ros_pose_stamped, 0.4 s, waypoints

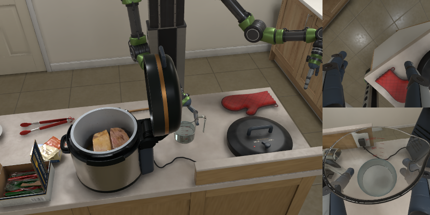R 689 -34 119, 85 -5 -53, -5 -100 0, 111, tips 0 -61 146, 12 68 147, -12 65 147. L 523 676 174, 5 5 -100, 72 -70 0, 126, tips 0 75 145, 12 -74 147, -12 -74 147. Camera 1781 -280 1179, -75 9 -65, 14 99 -2
right_pose: {position: {x: 0.6890, y: -0.0338, z: 0.1191}, orientation: {x: 0.874, y: -0.022, z: 0.485, w: 0.014}}
right_gripper: {position: 0.1107}
right_thumb: {thumb_x: 0.0000, thumb_y: -0.0613, thumb_z: 0.1459}
right_index: {index_x: 0.0115, index_y: 0.0684, index_z: 0.1469}
right_middle: {middle_x: -0.0115, middle_y: 0.0646, middle_z: 0.1468}
left_pose: {position: {x: 0.5233, y: 0.6762, z: 0.1740}, orientation: {x: -0.921, y: -0.389, z: -0.031, w: 0.014}}
left_gripper: {position: 0.1261}
left_thumb: {thumb_x: 0.0000, thumb_y: 0.0752, thumb_z: 0.1454}
left_index: {index_x: 0.0115, index_y: -0.0741, index_z: 0.1465}
left_middle: {middle_x: -0.0115, middle_y: -0.0741, middle_z: 0.1465}

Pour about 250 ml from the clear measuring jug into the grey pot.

right_pose: {position: {x: 0.6874, y: -0.0356, z: 0.1213}, orientation: {x: 0.873, y: -0.023, z: 0.486, w: 0.012}}
right_gripper: {position: 0.0959}
right_thumb: {thumb_x: 0.0000, thumb_y: -0.0235, thumb_z: 0.1451}
right_index: {index_x: 0.0115, index_y: 0.0399, index_z: 0.1521}
right_middle: {middle_x: -0.0115, middle_y: 0.0306, middle_z: 0.1480}
left_pose: {position: {x: 0.5231, y: 0.6762, z: 0.1741}, orientation: {x: -0.921, y: -0.389, z: -0.032, w: 0.014}}
